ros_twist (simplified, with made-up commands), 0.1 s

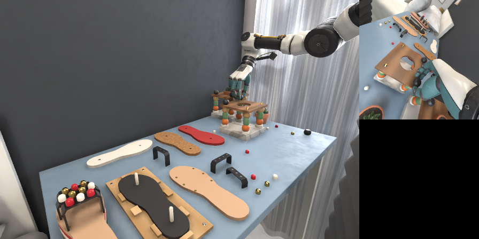R 496 -451 149, 0 0 -100, 30 95 0, 27, tips 15 25 124, 24 68 125, 6 68 125, -10 41 66, -21 40 59. Base. Camera 234 409 346, 55 -77 -33, -82 -57 -4

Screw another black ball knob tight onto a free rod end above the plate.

twist: {linear: {x: 0.000, y: 0.000, z: 0.000}, angular: {x: 0.01, y: 0.00, z: -0.07}}
gripper: {position: 0.027}
thumb: {thumb_x: 0.000, thumb_y: 0.000, thumb_z: 0.000}
index: {index_x: 0.000, index_y: -0.010, index_z: 0.000}
middle: {middle_x: 0.000, middle_y: 0.000, middle_z: 0.000}
ring: {ring_x: 0.000, ring_y: 0.000, ring_z: 0.000}
little: {little_x: 0.000, little_y: 0.000, little_z: 0.000}
cmd_vel: {linear: {x: 0.000, y: 0.000}, angular: {z: 0.00}}
